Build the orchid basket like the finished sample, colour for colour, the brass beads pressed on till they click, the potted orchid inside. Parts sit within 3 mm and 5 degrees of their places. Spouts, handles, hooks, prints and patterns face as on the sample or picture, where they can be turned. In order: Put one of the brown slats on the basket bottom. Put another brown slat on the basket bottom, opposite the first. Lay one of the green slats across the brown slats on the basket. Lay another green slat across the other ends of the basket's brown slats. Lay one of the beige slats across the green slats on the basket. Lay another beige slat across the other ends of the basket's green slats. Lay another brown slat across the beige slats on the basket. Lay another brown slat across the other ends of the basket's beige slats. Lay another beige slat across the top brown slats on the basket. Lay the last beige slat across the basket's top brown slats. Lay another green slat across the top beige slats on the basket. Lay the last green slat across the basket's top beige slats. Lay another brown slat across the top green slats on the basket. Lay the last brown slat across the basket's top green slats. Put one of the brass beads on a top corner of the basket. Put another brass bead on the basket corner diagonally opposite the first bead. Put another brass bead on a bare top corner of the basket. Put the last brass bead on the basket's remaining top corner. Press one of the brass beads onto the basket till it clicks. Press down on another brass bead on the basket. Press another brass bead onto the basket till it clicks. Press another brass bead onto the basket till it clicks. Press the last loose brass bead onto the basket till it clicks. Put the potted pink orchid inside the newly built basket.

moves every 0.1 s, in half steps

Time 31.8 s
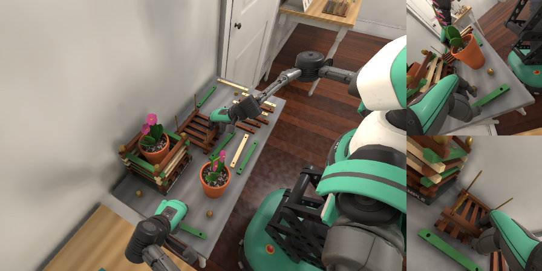C552 R513668385498600501416497555000t516539623i517554624m507545563r490543556l478542551e601619427 L481668296500600500461500408011t515471624i515435625m506457574r490460566l479461560e532603225

Rt500492501i499509501m500500504r500499502l500500503
Rt499492501i498508501m500500505r500498506l500499504
Rt499494501i499506501m499499508r500499504l501498506
Ri499503501m499499508r500499506
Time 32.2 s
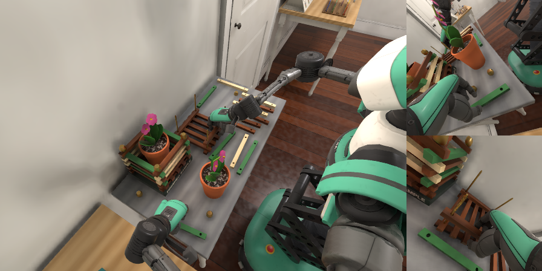C552 R513668385498600501416497555008t515530624i515564625m507544568r490541560l478541555e601619427 L481668296500600500461500408011t515471624i515435625m506457574r490460566l479461560e532603225

Rt500498501i500502501m499501506r500499505l500499502
R500502500m500500504l500500502
Rt500499500r500500502
Rm500499500r500500501
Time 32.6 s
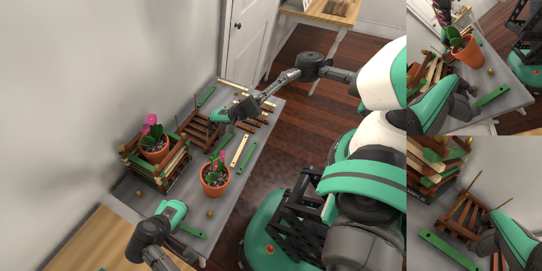C552 R513669385498600501416497555012t515528624i515566626m506544575r490540566l478540559e601619427 L481668296500600500461500408011t515471624i515435625m506457574r490460566l479461560e532603225

hold
Rl501499501
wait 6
R500492500
R500478500
R502456499
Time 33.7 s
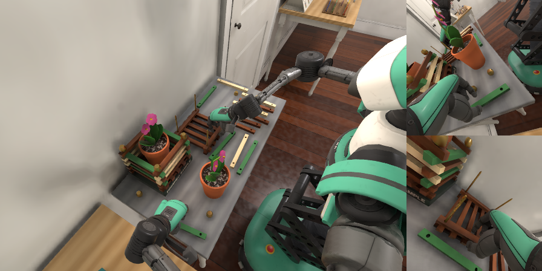C552 R513667385498600501416497555012t515528624i515566626m506543574r490540566l479539560e601618427 L481668296500600500461500408011t515471624i515435625m506457574r490460566l479461560e532603225

R502432499
R508422494499500498500e495462504
R518422486499498498500e497460503
R530442474
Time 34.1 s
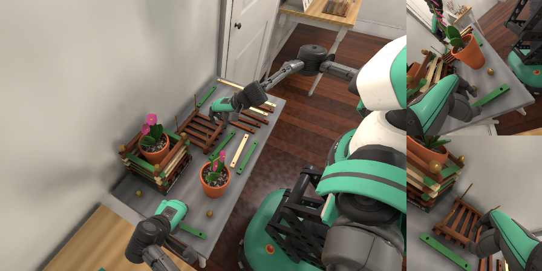C552 R515652383498600501416498554012t515528624i515566626m506543574r490540566l479539560e600611428 L481668296500600500461500408011t515471624i515435625m506457574r490460566l479461560e532603225

R542468465499498498500
R555500455
R564526446499498498500
R569548442498498496500e503522501
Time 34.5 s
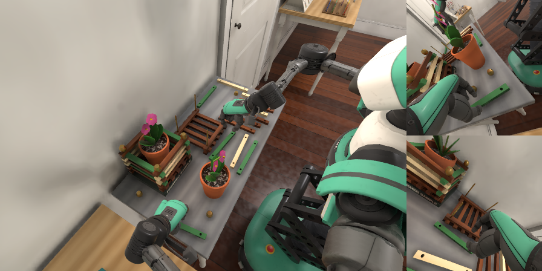C552 R526650374499600501415498553012t515528624i515566626m506543574r490540566l479539560e601612428 L481668296500600500461500408011t515471624i515435625m506457574r490460566l479461560e532602225

R573558441498498496500e500526496
R570560444e499530492
R561554450499498498500e496530491 L500498500
R543548464e496526491
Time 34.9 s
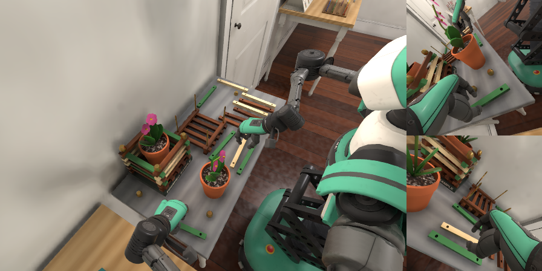C552 R540662363500600500415500552012t515528624i515566626m506543574r490540566l479539560e601618427 L481668296500600500461500408011t515471624i515435625m506457574r490460566l479461560e532602225

R524538479
R509524492
R503512497
hold
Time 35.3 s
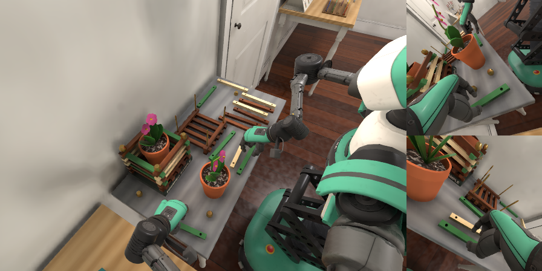C552 R544668360501600500414500552012t515528624i515566626m506543574r490540566l479539560e601621426 L481668296500600500461500408011t515471624i515435625m506457574r490460566l479461560e532602225

hold
hold
R500514500
R500530500
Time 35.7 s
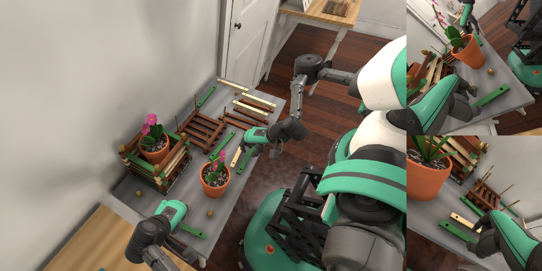C552 R543669360501600500414500552012t515528624i515566626m506543574r490540566l479539560e601621426 L481668296500600500461500408011t515471624i515435625m506457574r490460566l479461560e532602225

R500536500
R501530502
R501516502
hold
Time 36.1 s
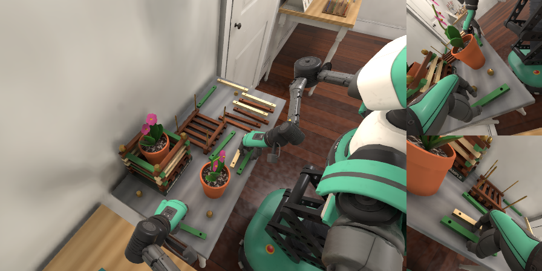C552 R543675361501600500414500552012t515528624i515566626m506543574r490540566l479539560e602624425 L481668296500600500461500408011t515471624i515435625m506457574r490460566l479461560e532602225

hold
Rt500502500i500497500
Rt500505500i500495500
Ri500495500
Rt500504500i500494500
Rt500504500i501494500
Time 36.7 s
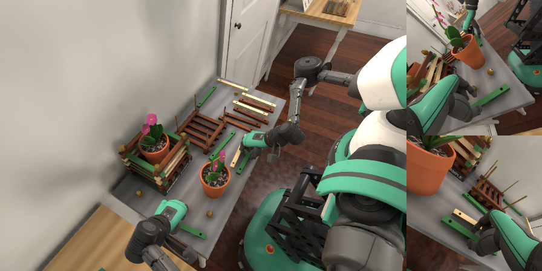C552 R543675361501600500414500552005t515532624i516561626m506543574r490540566l479539560e602624425 L481668296500600500461500408011t515471624i515435625m506457574r490460566l479461560e532602225

Rt500502499i500496499
Rt501510497i502490496m500500498r500500498l500501498
Rt502517494i503485493m500500497r500500497l501500497
Rt502519493i503483493l501500497
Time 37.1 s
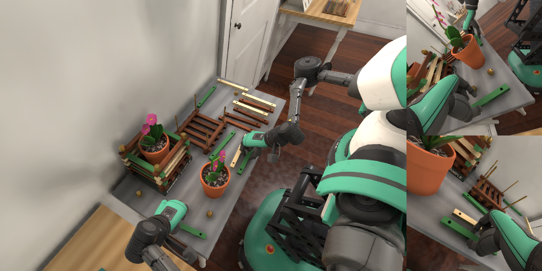C552 R543675361501600500414500552003t515532624i516558625m506544572r490540564l479539558e602624425 L481668296500600500461500408011t515471624i515435625m506457574r490460566l479461560e532602225

Rm500500497r500500497l501500497
R502498499m500500497r500500497
R500486500m500500497l500500498
R500472500m500500497r500500497l500500498
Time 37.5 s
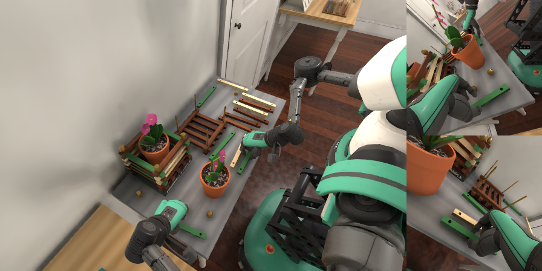C552 R544674360501600500414501552003t515533624i516559625m506544569r490540561l479539555e601624425 L481668296500600500461500408011t515471624i515435625m506457574r490460566l479461560e532602225

R498450501500494500500e496472506
R496434502500488500500t502517494m500500497r500501497l500501498e498462512
R490428502500478500500e507460517
R486430504500468500500m500500497l500501498
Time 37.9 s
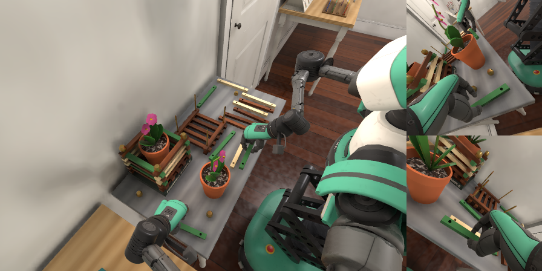C552 R542662361501600500410501544003t515533624i516559625m506544566r490541558l479540553e601617428 L481668296500600500461500408011t515471624i515435625m506457574r490460566l479461560e532603225

R479436507500462500500m500500497r500501498
R475444508500462500500
R470450511498462501500m500501498r499501499l500501499
R463454511498462501500
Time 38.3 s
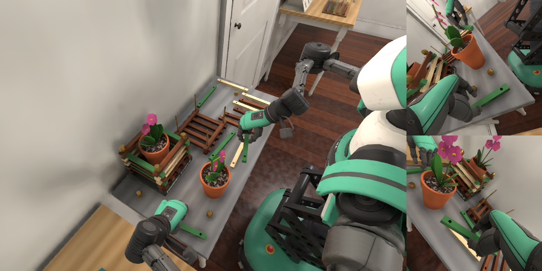C552 R537650362501600500402501518003t515533624i516559625m506544563r490541556l478541551e606611431 L481668296500600500461500408011t515471624i515435625m506457574r490460566l479461560e532602225

R458458514500462500500
R454462515500462500500r500502499
R452468516499460503500
R450474515499460503500
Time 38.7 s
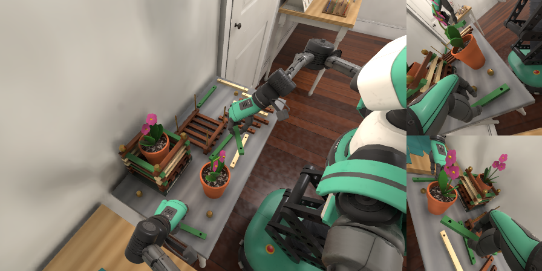C552 R529643364501600500400501493003t515533624i516559625m506545562r490543556l478542551e607609432 L481668296500600500461500408011t515471624i515435625m506457574r490460566l479461560e532602225

R448478516501462502500
R446478516500462500500e483490490
R446478516500462500500
R446478516501460502500
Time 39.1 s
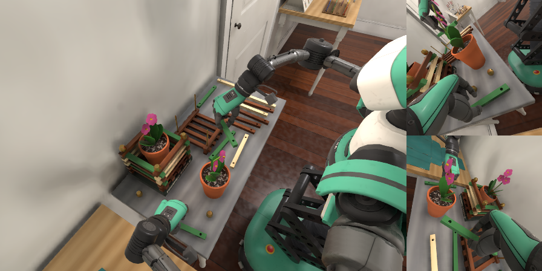C552 R516638368501600499407501463003t515533624i516559625m506545562r490543555l478542551e603607430 L481668296500600500461500408011t515471624i515435625m506457574r490460566l479461560e532602225

R446480516499460503500
R447480518499462503500
R447482518501462502500
R444482517501462502500
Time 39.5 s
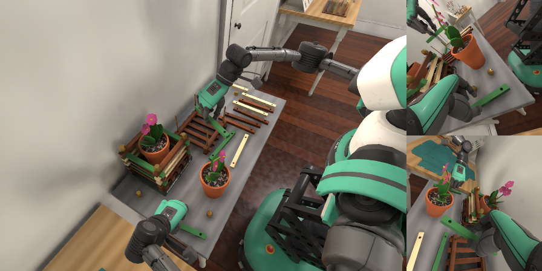C552 R506634371500600499419499441003t515533624i516559625m506545562r490543555l478542551e595607424 L481668296500600500461500408011t515471624i515435625m506457574r490460566l479461560e532602225

R442486518500460500500
R442492518500462500500
R444504517501468502500
R448518516501474502500e451474427
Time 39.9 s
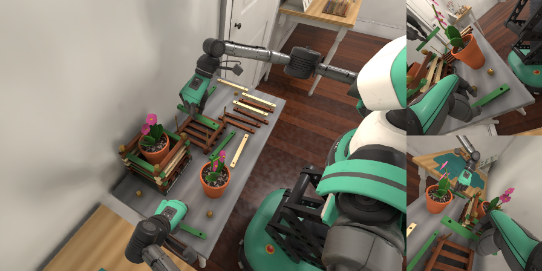C552 R493632374501600498441499419003t515533624i516559625m506545562r490543555l478542551e584605410 L480668296500600500461500408011t515471624i515435625m506457574r490460566l479461560e532602225

R464526513503484501500e468478446
R482526510503492501500e486488473
R494518507e497496493
R499508503e500498500
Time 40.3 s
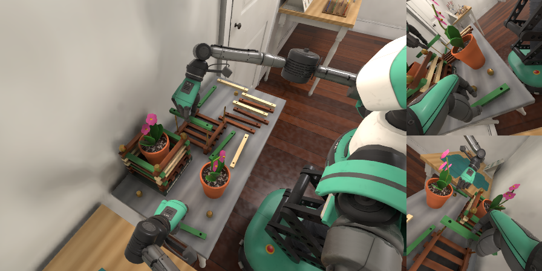C552 R488637376501600499448499415003t515533624i516559625m506545562r490543555l478542551e579601402 L480668296500600500461500408011t515471624i515435625m506457574r490460566l479461560e532603225

Re503496503
R500500500
hold
hold
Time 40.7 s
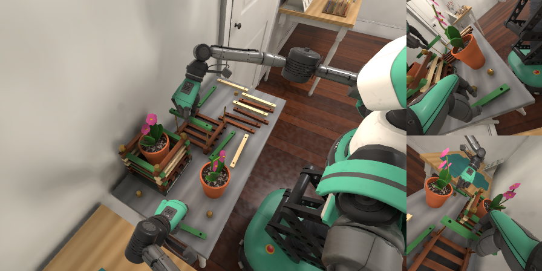C552 R487637376500600499448499415003t515533624i516559625m506545562r490543555l478542551e579601402 L481668296500600500461500408011t515471624i515435625m506457574r490460566l479461560e532602225

R501504502498500501500
R503510503499498503500
R503514501
R500516500e502500504
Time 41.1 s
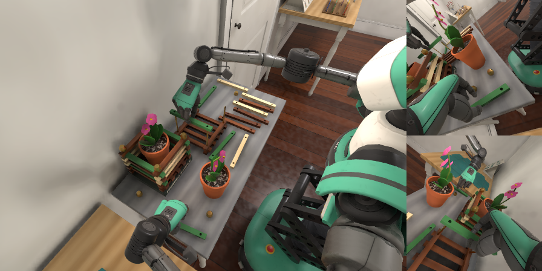C552 R488639376499600499449498414003t515533624i516559625m506545562r490543555l478542551e580602404 L481668296500600500461500408011t515471624i515435625m506457574r490460566l479461560e532603225

R500518500e502496504
R501518502e502500504
R502528499e501506506
R502540499e502514506
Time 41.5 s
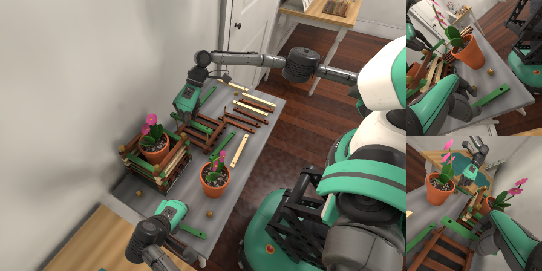C552 R488644376499600499449498414003t515533624i516559625m506545562r490543555l478542551e580602404 L481668296500600500461500408011t515471624i515435625m506457574r490460566l479461560e532602225

R500556500e502526504
R500568500e498532501
R500572500
R500566500
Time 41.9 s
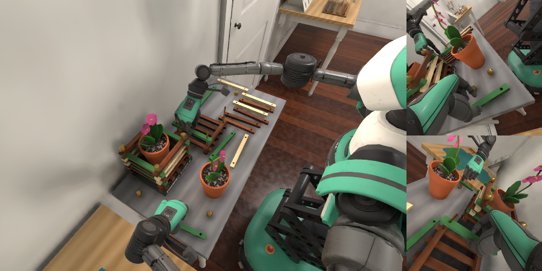C552 R488657376499600499448498414003t515533624i516559625m506545562r490543555l478542551e581608405 L481668296500600500461500408011t515471624i515435625m506457574r490460566l479461560e532603225

R500550500
R502532499
R500514500
hold
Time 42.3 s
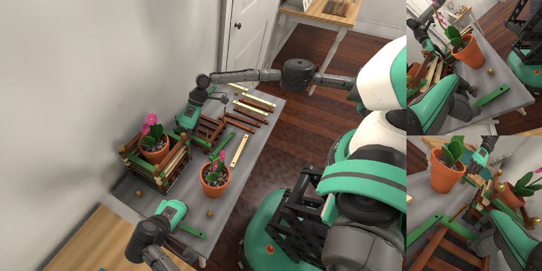C552 R488665376499600498448498414003t515533624i516559625m506545562r490543555l478542551e581612404 L481668296500600500461500408011t515471624i515435625m506457574r490460566l479461560e532603225

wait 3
Rt501513496i502487496
Rt501504499i501496499
Rt500499500i500501500
Rt500499500
Rt500498500i500502500
Rt500498500
Rt500497500i499502500
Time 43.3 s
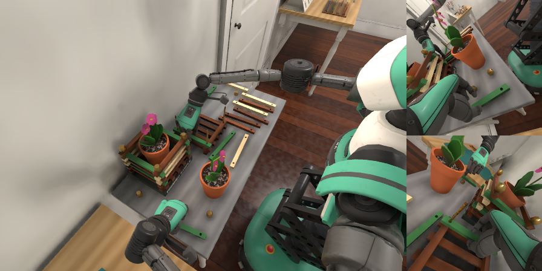C552 R488665376499600499448498414007t515531624i516562625m506545562r490543555l478542551e581612404 L481668296500600500461500408011t515471624i515435625m506457574r490460566l479461560e532603225

Rt500498500i499502500m500500501
Ri499503500m500500502r500499502l500499501
Rm500499507r500498506l501498505
Rm500497506r500498504l500498504
